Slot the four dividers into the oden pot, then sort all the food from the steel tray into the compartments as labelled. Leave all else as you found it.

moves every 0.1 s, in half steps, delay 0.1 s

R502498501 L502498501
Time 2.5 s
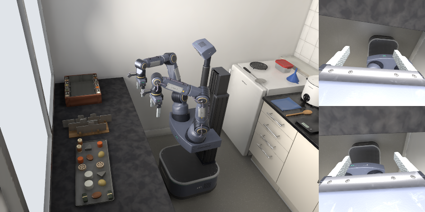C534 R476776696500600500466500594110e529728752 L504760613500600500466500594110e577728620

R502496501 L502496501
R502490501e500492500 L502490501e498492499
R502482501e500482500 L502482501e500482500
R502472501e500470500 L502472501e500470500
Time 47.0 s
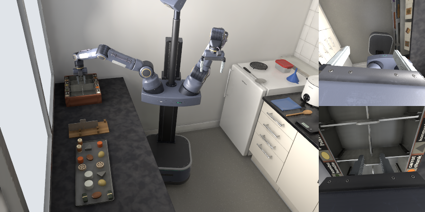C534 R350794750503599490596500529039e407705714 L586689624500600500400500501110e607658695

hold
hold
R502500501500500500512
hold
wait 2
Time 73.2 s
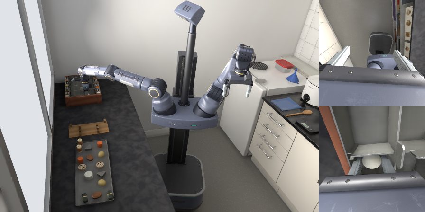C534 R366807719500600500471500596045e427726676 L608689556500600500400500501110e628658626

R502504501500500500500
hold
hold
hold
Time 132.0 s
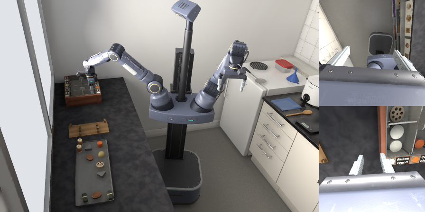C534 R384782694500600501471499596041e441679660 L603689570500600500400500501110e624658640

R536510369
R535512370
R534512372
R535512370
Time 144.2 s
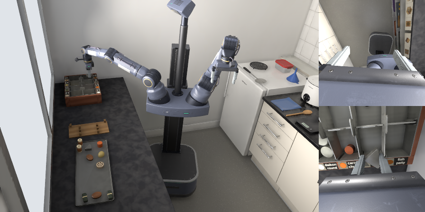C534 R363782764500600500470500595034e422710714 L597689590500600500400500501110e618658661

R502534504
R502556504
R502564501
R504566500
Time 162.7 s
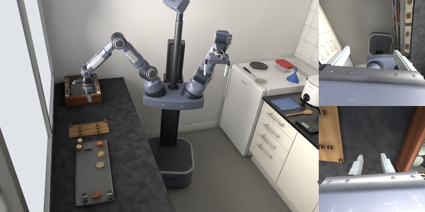C534 R384785668500600501449499586044e438673684 L590689613500600500400500501110e611658683

R544518371499476502500
R547516370498476499500
R549518369498476499500
R550518372500476500500
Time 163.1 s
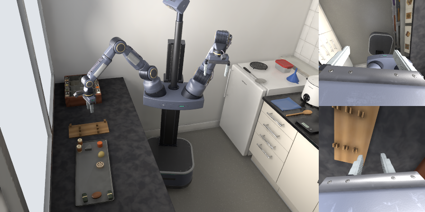C534 R393789641500600500435500576044e439678673 L590689613500600500400500501110e611658684

R550518372500476500500
R548518376500478500500
R550518372497476501500
R551518375497476501500
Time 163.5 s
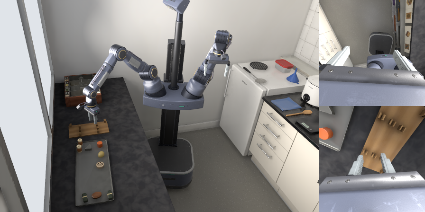C534 R403793614500600501423499564044e442686658 L590689613500600500400500501110e611658684

R551516375498478499500
R549518374500478500500
R549518374499478502500
R548516380499478502500
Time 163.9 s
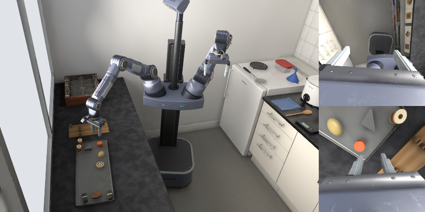C534 R414797587500600501414500551044e447699644 L590689613500600500400500501110e611658684

R546514388500478500500
R534512413498484499500
R521508443497490501500
R509500473497494501500
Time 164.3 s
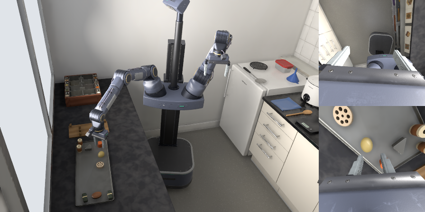C534 R422801567500600501408500539044e452716634 L590689613500600500400500501110e611658684

hold
hold
hold
hold
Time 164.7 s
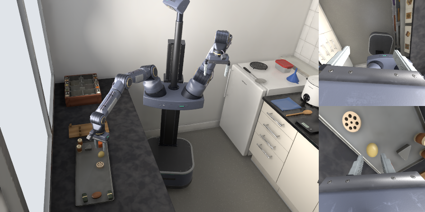C534 R423801564500600500407500537044e452717633 L590689613500600500400500501110e611658684

R501512503500498500500
R501530503500496500500
R501548503500496500500
R499552502500496500500
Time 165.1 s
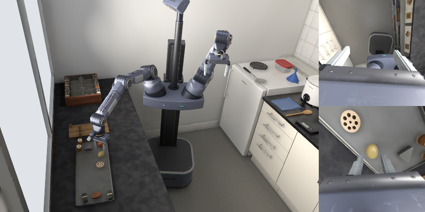C534 R423807564500600500406500535044e452721632 L590689613500600500400500501110e611658684

R499544502
R501530503
R502514504
hold
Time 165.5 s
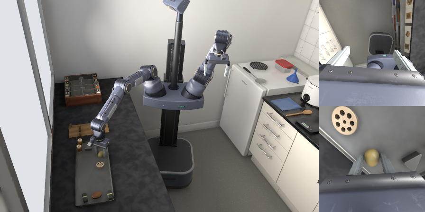C534 R423814564500600501406500534044e451726631 L590689613500600500400500501110e611658684

hold
R502498501499500502497
R502498501499500502496
hold
hold
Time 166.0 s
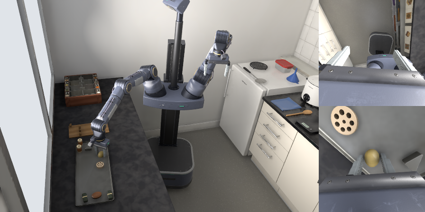C534 R423814564499600500406499534044e452726631 L590689613500600500400500501110e611658684

R501498503500500500497
hold
R501498503500500500497
hold
hold
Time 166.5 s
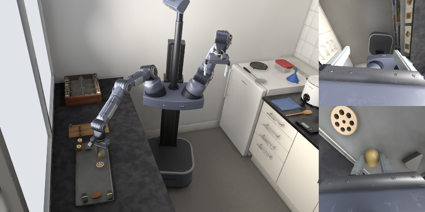C534 R423814564499600500406499534037e452726631 L590689613500600500400500501110e611658684

hold
R501476503500500500496
R501452503498500499509
R501430503
R500424512501502498500
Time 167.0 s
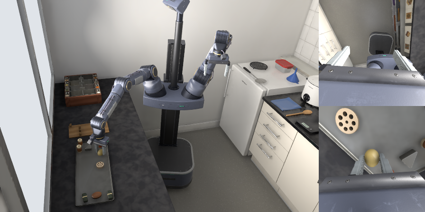C534 R422806564500600499406500534037e451720633 L590689613500600500400500501110e611658684

R487438539502506501500
R471460571500510500500
R457472602500512500500
R449478621501516498500
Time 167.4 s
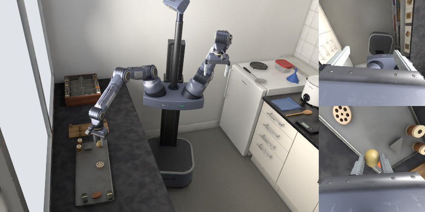C534 R417796577500600500408500540037e448703641 L590689613500600500400500501110e611658684

R450482628501518498500
R450482628500518500500
R451482626500516500500
R449482630502516501500
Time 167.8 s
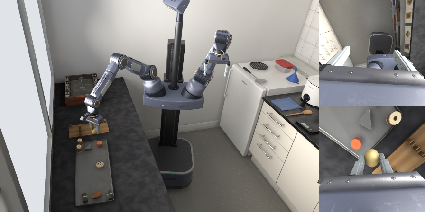C534 R406793603500600499414500551037e442688656 L590689613500600500400500501110e611658684

R450482628502518501500
R449482625500518500500
R448482627501518498500
R447482629501518498500
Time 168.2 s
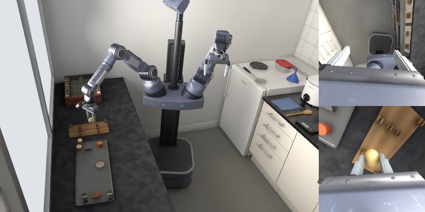C534 R394790629500600500421500561037e438680670 L590689613500600500400500501110e611658684

R449482625500516500500
R452482624500516500500
R451480626502516501500
R450482628502518501500
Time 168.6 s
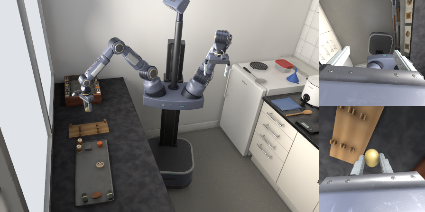C534 R384786655500600500429500570037e436676681 L590689613500600500400500501110e611658684

R448484627502518501500
R448484627500518500500
R448484627500518500500
R450486628499518502500
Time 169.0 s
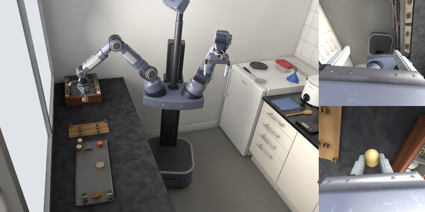C534 R372783680500600500439500579037e433676690 L590689613500600500400500501110e611658683

R449490630500516500500
R450494628502516501500
R448498631502518501500
R450498628499518502500
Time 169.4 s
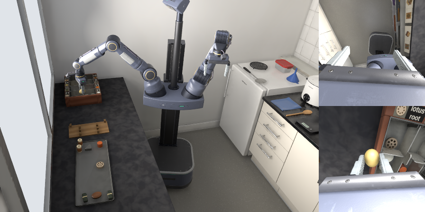C534 R361782707500600500449500586037e426681697 L590689613500600500400500501110e611658683

R450498628500518500500
R450498628500518500500
R448498627502518501500
R449498625501516503500
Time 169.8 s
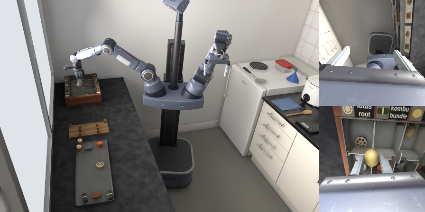C534 R349782733501600500460500592037e417693708 L590689613500600500400500501110e611658683

R451500622501516503500
R457504611499516502500
R469514582500512500500
R483520546
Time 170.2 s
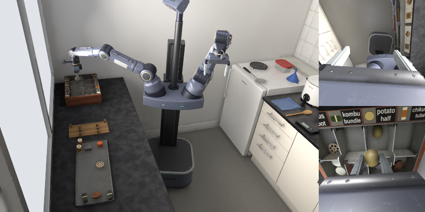C534 R341784755501600500470500595037e410711723 L590689613500600500400500501110e611658683

R492514518501502503500
R497504505
hold
hold
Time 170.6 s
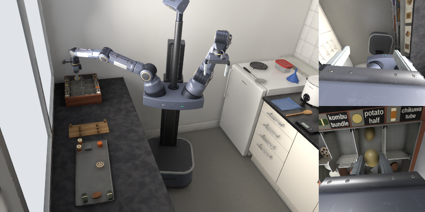C534 R339786757500600500471500596037e410714725 L590689613500600500400500501110e611658683

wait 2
R503520499
R503542499
R504564500
R506568501
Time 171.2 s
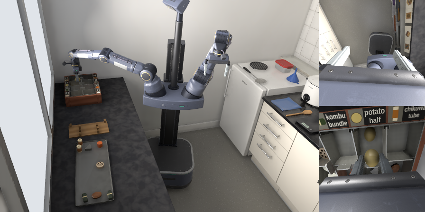C534 R339792757500600500471500596037e409718725 L590689613500600500400500501110e611658683

R508568502
R508560502500500500500
R505548503
R502534501500500500510
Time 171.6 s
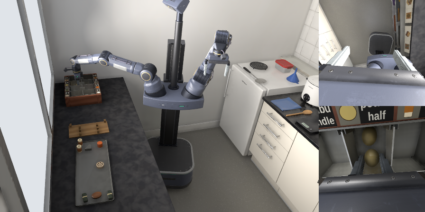C534 R340806757500600500471500596037e408724726 L590689613500600500400500501110e611658683

R502518501500500500504
hold
hold
R502496501500500500497
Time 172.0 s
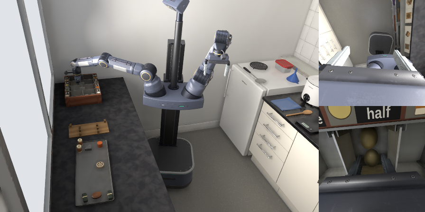C534 R340810757500600500471500596047e408726726 L590689613500600500400500501110e611658683

hold
hold
hold
R502498501500500500497
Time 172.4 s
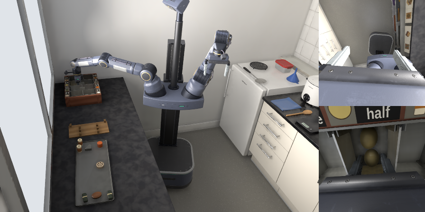C534 R340809757500600500471500596044e408726726 L590689613500600500400500501110e611658683

hold
hold
R502478501
R503454499
R502420501
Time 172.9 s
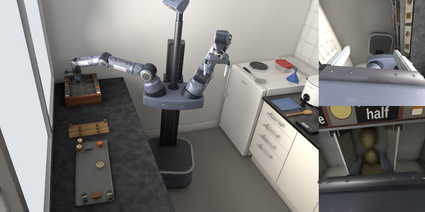C534 R340805757500600500471500596041e408723726 L590689613500600500400500501110e611658683

R503398499
R503396495
R508416482500498500504
R519440451500496500500
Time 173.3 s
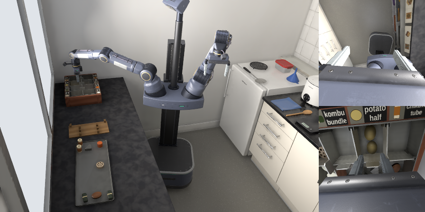C534 R341786756500600500470500595041e410711723 L590689613500600500400500501110e611658683

R530464416500494500500
R539482388500492500500e527418416
R544492375500490500500
R547498375500490500500
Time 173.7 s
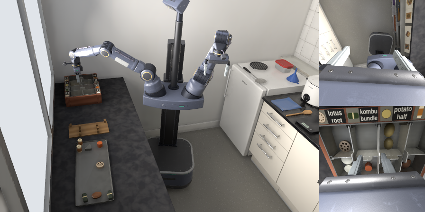C534 R348781735500600500465500594045e416694708 L590689613500600500400500501110e611658683

R546498372498490499500
R545500374498492499500
R545500374500490500500
R546500372500490500500
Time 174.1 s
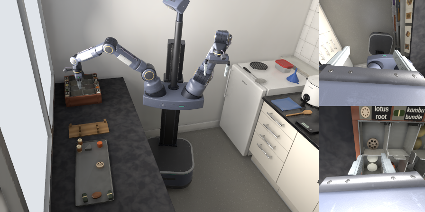C534 R357781708500600500459500591045e424683697 L590689613500600500400500501110e611658683

R545500374500490500500
R543504377498490499500
R545508374498490499500
R544512375501492498500
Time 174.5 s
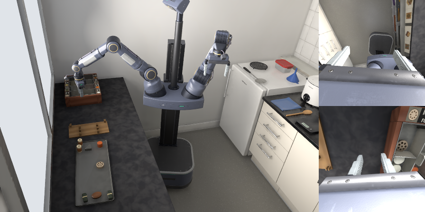C534 R367783682500600500452500588045e431679688 L590689613500600500400500501110e611658683

R544512375500492500500
R545514374500490500500
R545514374498490499500
R546516372498490499500
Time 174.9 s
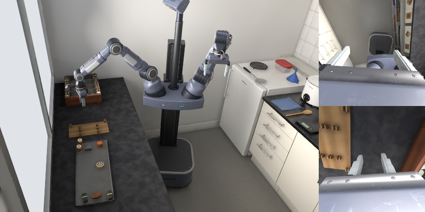C534 R376786655500600500447500585045e434680678 L590689613500600500400500501110e611658683

R544514375500490500500
R545514374500490500500
R544514375499490502500
R546516372497490501500
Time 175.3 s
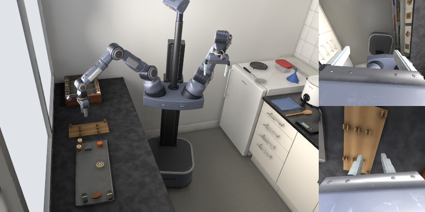C534 R385789629500600501441500581045e437685666 L590689613500600500400500501110e611658684

R543516377498492499500
R543516377500492500500
R544516375500490500500
R542514383499490502500
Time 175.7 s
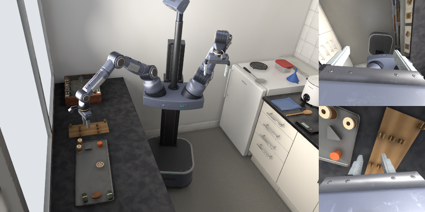C534 R394793603500600501436500577045e440695652 L590689613500600500400500501110e611658684

R537512395497492501500
R530508420497494501500
R521506447
R510502474500498500500
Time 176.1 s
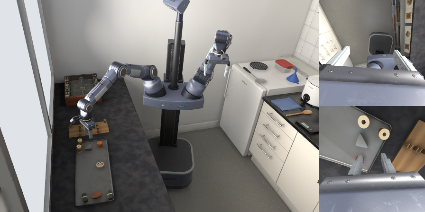C534 R401795585500600500432500574045e443705643 L590689613500600500400500501110e611658684

hold
hold
hold
hold
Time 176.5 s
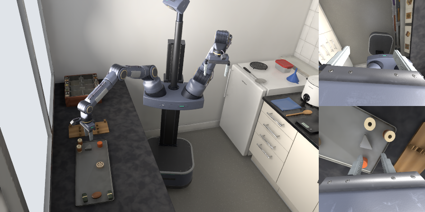C534 R401796584500600500432500573045e443706642 L590689613500600500400500501110e611658684

hold
B505501500
B513504500
B524508500
B532511500
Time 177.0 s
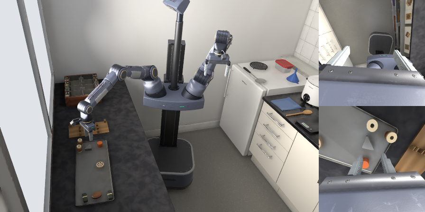C534 R402796579500600500432500573045e445707637 L591689609500600500400500501110e612658679

B541513500
B549515500
B555518500
B560520500
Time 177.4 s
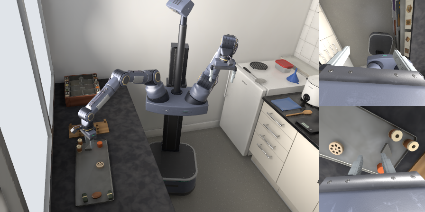C534 R408796559500600500432500573045e451707618 L597689589500600500400500501110e618658659

B565521501
B567521501
B569522500
B569522500
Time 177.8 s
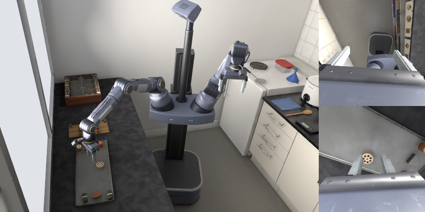C534 R417796532500600500432500573045e459706590 L606689561500600500400500501110e627658632

B567521500
B564520501
B557518500
B551517500
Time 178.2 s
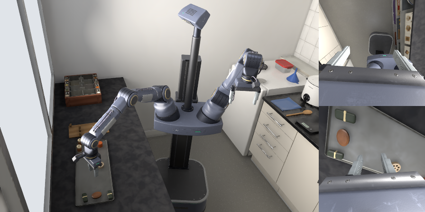C534 R426796504500600501432500573045e468706564 L615690534500600500400500501110e635658606

B546515500
B538512500
B528509500
B519506500
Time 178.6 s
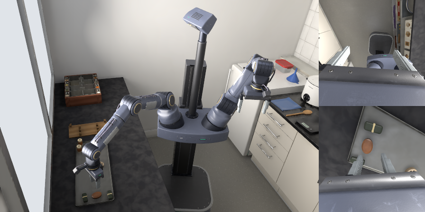C534 R431796488500600501432500573045e473706548 L620690518500600500400500501110e640658589

hold
hold
hold
hold
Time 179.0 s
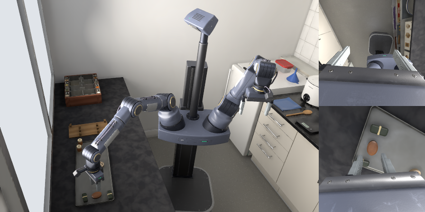C534 R431795487500600500432500573045e473706546 L620689517500600500400500501110e641658588

hold
hold
hold
hold
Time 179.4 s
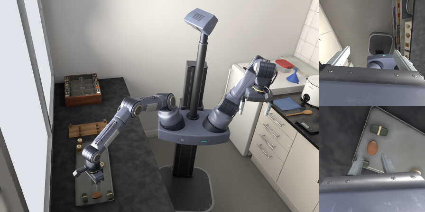C534 R431796487500600500432500573045e473706545 L620689516500600500400500501110e640658587

R501518503
R501542503
R501566503
R501574503
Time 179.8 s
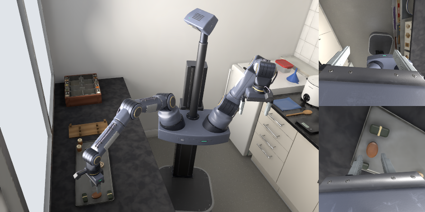C534 R431803487500600500432500573045e472711544 L620689516500600500400500501110e640658587

R502566504
R501542503
R501520503
R502504501
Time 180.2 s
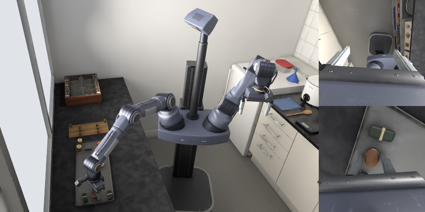C534 R431814487500600500432500573045e471717542 L620689516500600500400500501110e640658587

hold
R503498502500500500497
R502498501500500500496
hold
R501498503
R501498503500500500497
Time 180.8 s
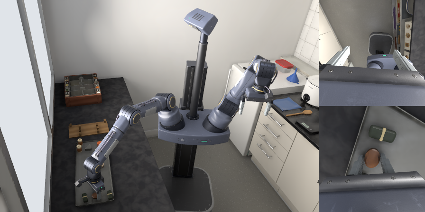C534 R431814487500600500432500573041e471717542 L620689516500600500400500501110e640658587

hold
R502498501500500500497
hold
hold
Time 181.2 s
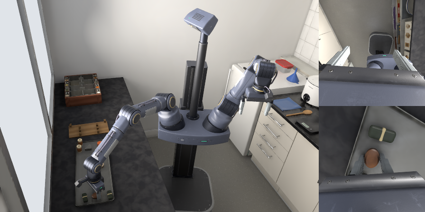C534 R431814487500600501432500573037e471718542 L620689516500600500400500501110e640658587

hold
R501476503
R501452503
R501428503
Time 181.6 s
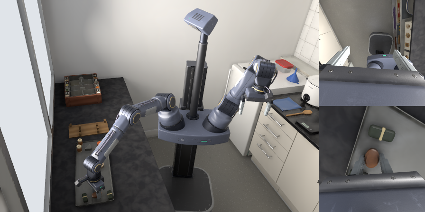C534 R431810487500600500432500573037e472715543 L620689516500600500400500501110e640658587

R499422513
R491438543500504500500
R483462578500508500500
R473478611500512500500
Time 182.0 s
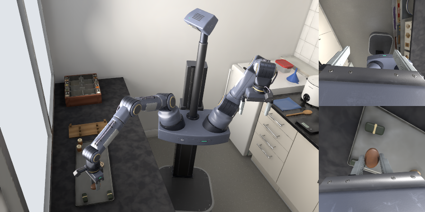C534 R429798495500600500434500575037e471702549 L620689516500600500400500501110e640658587

R471484626500514500500
R469486634500514500500
R469488634500514500500
R468488636500514500500
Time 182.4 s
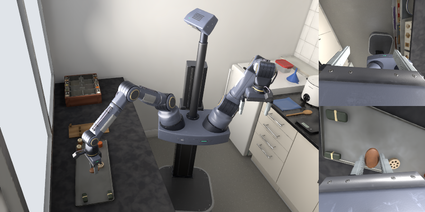C534 R422795521500600500441500581037e468688563 L620689516500600500400500501110e640658587

R469486639500514500500
R469486639500514500500
R469488634501514498500
R469488634503514499500
